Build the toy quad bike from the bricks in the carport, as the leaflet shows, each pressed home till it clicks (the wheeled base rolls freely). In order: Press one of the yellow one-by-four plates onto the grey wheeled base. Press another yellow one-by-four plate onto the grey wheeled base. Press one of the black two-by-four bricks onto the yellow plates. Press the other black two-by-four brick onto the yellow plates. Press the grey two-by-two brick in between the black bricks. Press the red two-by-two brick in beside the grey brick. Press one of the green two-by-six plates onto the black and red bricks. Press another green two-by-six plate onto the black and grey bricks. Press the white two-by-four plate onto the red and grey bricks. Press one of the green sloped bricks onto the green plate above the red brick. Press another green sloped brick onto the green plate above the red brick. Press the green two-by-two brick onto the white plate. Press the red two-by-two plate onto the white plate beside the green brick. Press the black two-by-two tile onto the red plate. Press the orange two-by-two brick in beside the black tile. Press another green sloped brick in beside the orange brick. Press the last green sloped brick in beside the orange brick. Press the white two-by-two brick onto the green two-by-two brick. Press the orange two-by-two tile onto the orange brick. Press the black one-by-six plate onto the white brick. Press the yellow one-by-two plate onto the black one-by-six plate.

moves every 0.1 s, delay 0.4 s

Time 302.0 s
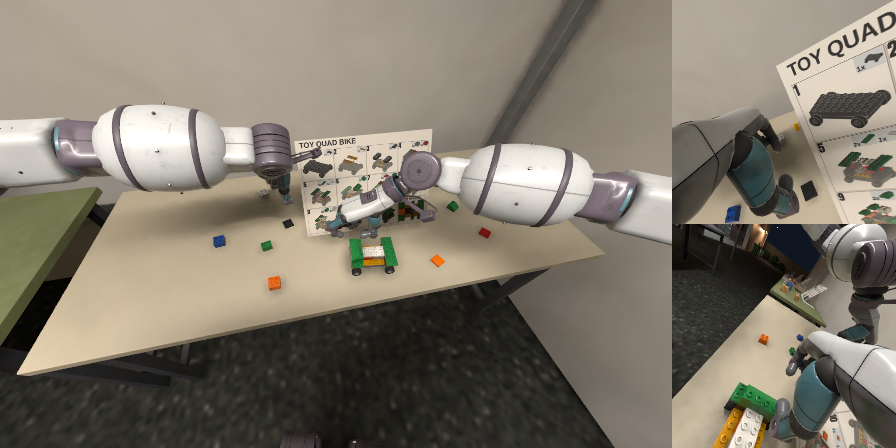C552 R517627342485599499401485497026t524526633i525590635m509555593e642556288 L463621377500600500549500413026t524474633i525410635m509445593e371543311 E506551

R552500519499513498500e518494474
R553500519498513498500e516494476
R554500519498513498500e514494478
R553500519499513498500e513494479
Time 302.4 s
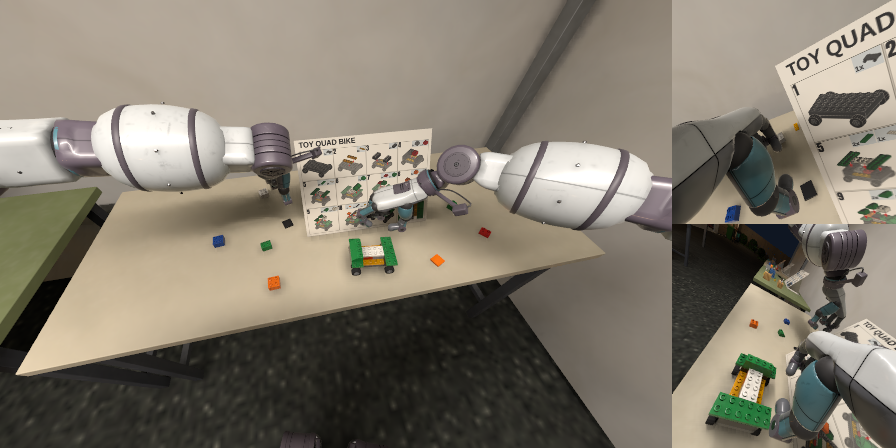C552 R538626350486599499402486515027t524526633i525590635m509555593e651552277 L463621376500600500549500413026t524474633i525410635m509445593e370543311 E506551

R553500519499513498500e511495481
R552501519499514498500e509494484
R551500521499514498500t500501500
R550501524499515497500
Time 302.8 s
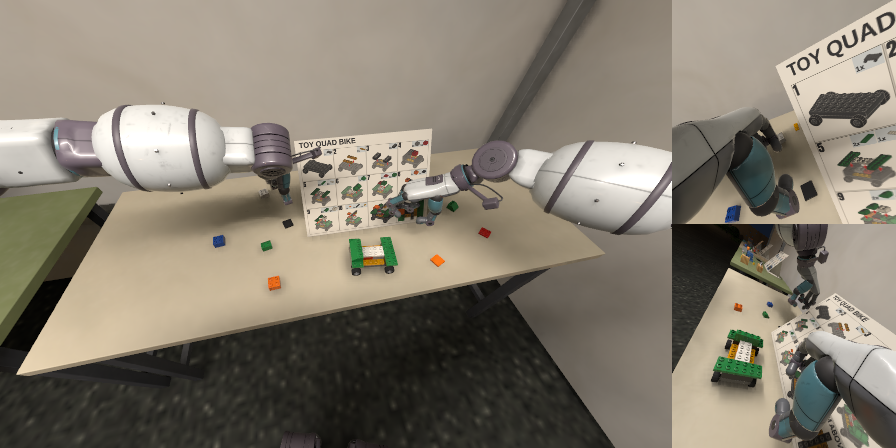C552 R560626357488599499406489533027t524526633i525590635m509555593e658550267 L463621377500600500549500413026t524474633i525410635m509445593e370544311 E506551

R547501529499517497500
R543500534499519497500
R538499540499520497500e495491512
R532499545499521497500
